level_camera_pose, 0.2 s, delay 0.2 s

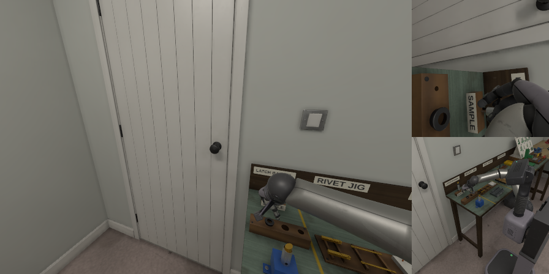R 230 383 397, 39 92 6, -18 1 98, 36, tips 13 6 105, 13 72 105, 5 36 62, -8 34 55. Base. Camera 488, 0 28 96, 100 0 0
R558596349539592506482501598036t500500500i500500500m500500500r500500500 B500500500

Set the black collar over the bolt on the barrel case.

R558604349539592507482500598036
